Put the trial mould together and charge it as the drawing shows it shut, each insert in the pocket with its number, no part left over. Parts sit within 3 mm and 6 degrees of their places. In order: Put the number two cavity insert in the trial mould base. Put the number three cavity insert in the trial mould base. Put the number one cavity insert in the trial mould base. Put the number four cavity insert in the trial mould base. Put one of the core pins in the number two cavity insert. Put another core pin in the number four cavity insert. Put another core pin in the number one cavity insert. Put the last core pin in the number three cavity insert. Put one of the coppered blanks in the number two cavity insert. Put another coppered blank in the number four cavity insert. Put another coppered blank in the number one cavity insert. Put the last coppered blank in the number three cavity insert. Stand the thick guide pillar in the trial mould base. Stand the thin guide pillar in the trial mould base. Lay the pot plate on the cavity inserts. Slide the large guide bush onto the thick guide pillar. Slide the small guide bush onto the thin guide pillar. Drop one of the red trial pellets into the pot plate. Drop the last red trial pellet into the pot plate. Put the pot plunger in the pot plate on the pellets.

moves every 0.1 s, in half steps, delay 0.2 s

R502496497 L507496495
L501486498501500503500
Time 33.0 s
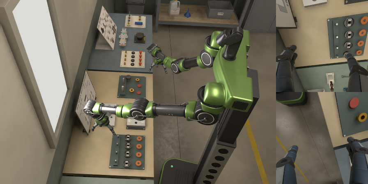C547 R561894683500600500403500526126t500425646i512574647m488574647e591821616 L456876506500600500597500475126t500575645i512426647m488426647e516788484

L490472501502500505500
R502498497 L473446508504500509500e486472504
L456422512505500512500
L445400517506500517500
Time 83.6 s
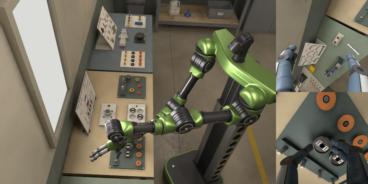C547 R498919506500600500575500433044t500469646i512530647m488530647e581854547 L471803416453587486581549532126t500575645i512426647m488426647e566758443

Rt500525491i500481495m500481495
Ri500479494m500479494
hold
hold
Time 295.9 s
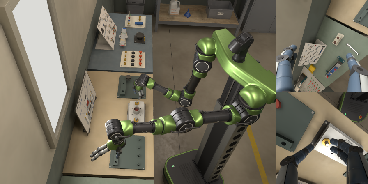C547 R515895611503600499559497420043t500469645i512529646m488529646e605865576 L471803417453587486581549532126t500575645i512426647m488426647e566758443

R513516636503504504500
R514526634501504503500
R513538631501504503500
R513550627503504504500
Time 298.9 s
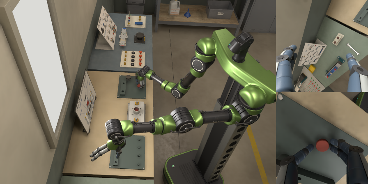C547 R520922663500600500554500416043t500469645i512529646m488529646e595861592 L471803417453587486581549532126t500575645i512426647m488426647e566758443

hold
Rt500504500i500496500m500496500
Rt500505500m500495500
Ri500496500
Rt500505500i500496500m500495500
Rt500505500i500496500m500495500
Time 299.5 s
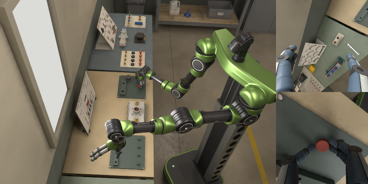C547 R520922664500600500554500416036t500473645i512526646m488526646e595861592 L471803417453587486581549532126t500575645i512426647m488426647e566758443

Rt500505500i500496500
Rt500499500i500496500m500501500
Rt500503499i500499500m500498499
Rt500506498i500497499m500495499
Rt500510497i500495498m500493498
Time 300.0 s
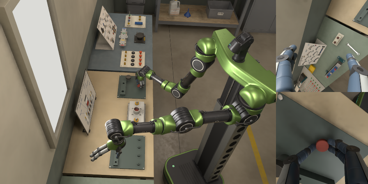C547 R520922663500600500554500416031t500475645i512523647m488523647e595861592 L471803417453587486581549532126t500575645i512426647m488426647e566758443

hold
Ri500494499
hold
hold
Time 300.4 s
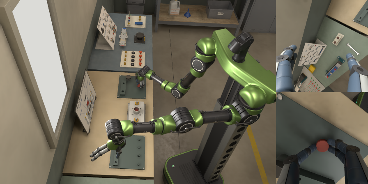C547 R520922664500600500554500416028t500477645i512523646m488522646e595861592 L471803417453587486581549532126t500575645i512426647m488426647e566758443

R501490498i500494498
R502476497
R501448487
R501424470
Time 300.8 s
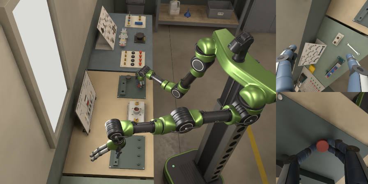C547 R520922663500600500554500416028t500477645i512522646m488522646e594861592 L471803417453587486581549532126t500575645i512426647m488426647e566758443

R498408442
R497408416
R495418394
R492428383
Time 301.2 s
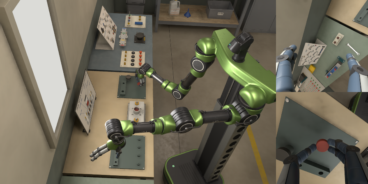C547 R519908656500600500554500416028t500477645i512522646m488522646e597862588 L471803417453587486581549532126t500575645i512426647m488426647e566758443

R493444374
R493456370
R493470365
R493480363
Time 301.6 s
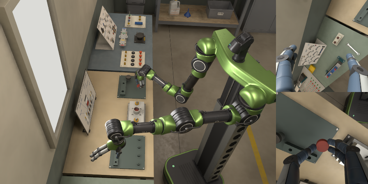C547 R517897635500600500554501416028t500477645i512522646m488522646e601864581 L471803417453587486581549532126t500575645i512426647m488426647e566758443

R492490360
R491496362
R491502362
R491506362
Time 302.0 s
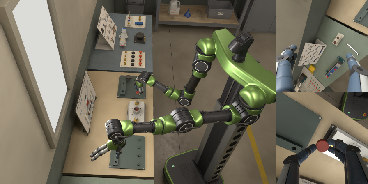C547 R516895615500600501554500416028t500477645i512522646m488522646e605865577 L471803417453587486581549532126t500575645i512426647m488426647e566758443

R492508367
R494510377
R495514403
R495518431
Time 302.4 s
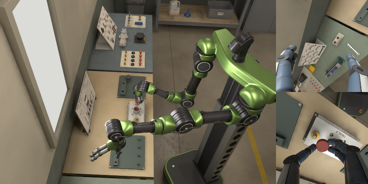C547 R514896589500600501554501416028t500477645i512522646m488522646e607865573 L471803417453587486581549532126t500575645i512426647m488426647e566758443

R498520462
R501518482
hold
hold
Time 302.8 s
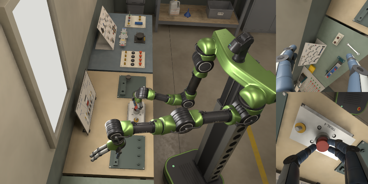C547 R513899580500600500554500416028t500477645i512522646m488522646e607865573 L471803416453587486581549532126t500575645i512426647m488426647e566758443

hold
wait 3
R501500503
hold
hold
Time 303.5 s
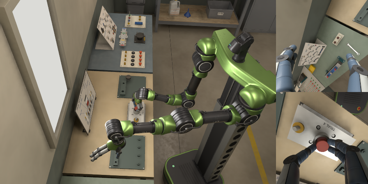C547 R513900580500600500554500416028t500477645i512522646m488522646e607865572 L471803416453587486581549532126t500575645i512426647m488426647e566758443

hold
R503498499
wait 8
R503498502498500499500
R503498502497500498500
R503500502497500496500
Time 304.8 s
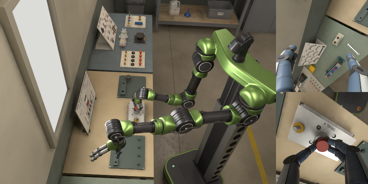C547 R513901580500600500554500416028t500477645i512522646m488522646e607865573 L471803416453587486581549532126t500575645i512426647m488426647e566758443

R502502501t500507498i500493498m500493498
hold
R502502501
hold
